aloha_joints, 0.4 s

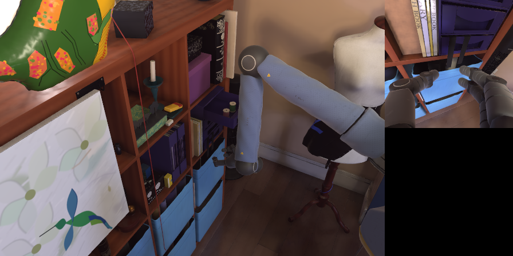R joints -56 131 -8 125 -70 -62 -31, 478 -798 769, 33 -82 -47, -92 -40 5, 45, tips 0 -34 177, 15 33 178, -15 33 178. Torso joints 580. Camera 853 346 1889, -16 -77 -61, -97 22 -3
[-0.984, 2.295, -0.140, 2.189, -1.229, -1.079, -0.548, 0.29, 0.000, -0.034, 0.177, 0.015, 0.033, 0.178, -0.015, 0.033, 0.178, 0.580]

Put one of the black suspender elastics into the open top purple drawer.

[-1.029, 2.291, -0.117, 2.132, -1.237, -1.059, -0.545, 0.29, 0.000, -0.034, 0.177, 0.015, 0.033, 0.178, -0.015, 0.033, 0.178, 0.580]
